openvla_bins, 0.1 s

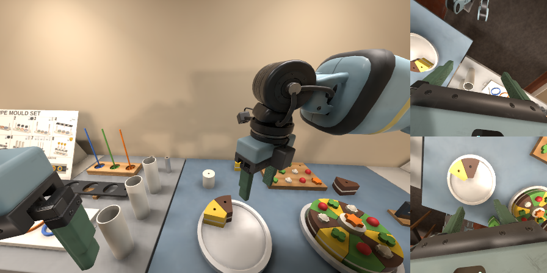R 114 109 302, -1 91 42, 85 -21 48, 67. L -184 132 131, 0 91 42, -96 12 -25, 110. Base. Head -16 25. Camera 419, 0 -91 -42

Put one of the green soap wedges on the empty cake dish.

128 128 128 128 128 128 155 128 128 128 128 128 128 255 125 132 116 128 128
